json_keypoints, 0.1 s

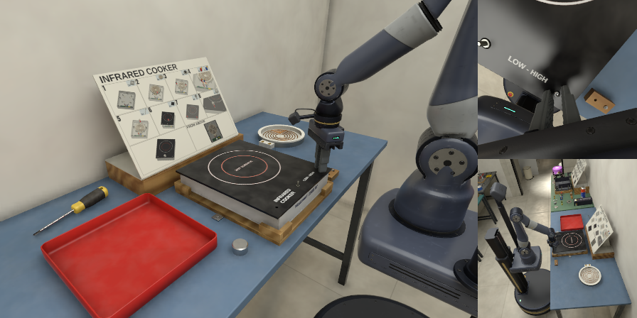R 326 39 77, 0 0 -100, 78 -63 0, 14. Base. Camera 43 746 466, 56 -69 -45, -78 -63 0
{"arm": {"points": [326.5, 38.4, 197.5, 312.9, 49.7, 77.5, 339.7, 28.0, 77.4]}, "base": [0.0, 0.0, 0.000]}

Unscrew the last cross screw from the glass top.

{"arm": {"points": [326.2, 39.2, 196.9, 322.0, 48.9, 76.9, 330.3, 30.2, 76.9]}}
